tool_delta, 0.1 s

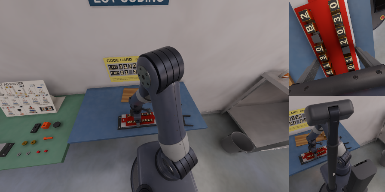R -50 672 334, -1 100 0, 11 0 -99, 97. Base. Head -6 50. Camera 713, 0 77 64, 100 0 0

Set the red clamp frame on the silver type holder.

R500500500500500500509 B500500500
